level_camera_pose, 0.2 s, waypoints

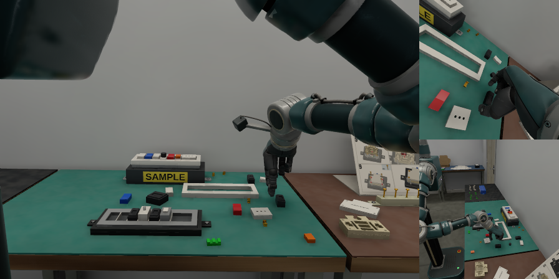R 159 256 704, 0 100 -1, 8 1 100, 33, tips 15 14 124, 15 80 125, 6 43 74, -10 40 66, -22 39 60. Base. Camera 309, 0 19 98, 100 -2 0
R540564426500600499508501600033t500500500i500500500m500500500r500500500l500500500 B500500500

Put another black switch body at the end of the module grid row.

R546565427499600499507501600033t500499501m500500499 B499500500
